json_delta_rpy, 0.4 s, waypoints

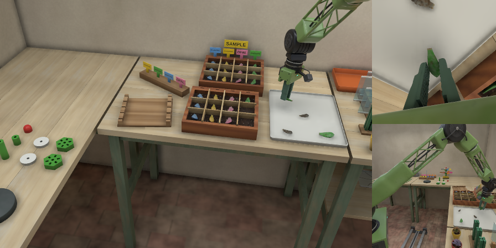R 909 -103 39, -5 11 -99, -38 92 12, 20. Base. Camera -31 787 831, 72 -35 -60, -43 -90 1

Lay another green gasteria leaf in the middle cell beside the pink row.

{"arm": {"position": {"x": -3.4, "y": 31.8, "z": 34.7}, "rotation": {"roll": -0.2, "pitch": -0.1, "yaw": 19.7}, "grip": 0.18}, "base": {"forward": 0.3, "left": 0.5, "turn_left": 0.0}}
